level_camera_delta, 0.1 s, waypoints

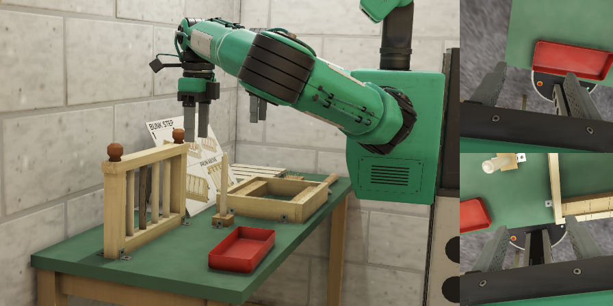R 84 175 1753, 0 100 0, 33 0 94, 68. L -65 175 1344, 0 100 0, 30 0 95, 70. Camera 475, 1 16 99, 100 -3 0

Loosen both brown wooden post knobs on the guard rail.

R464499491500561500489 L473500509500545501488
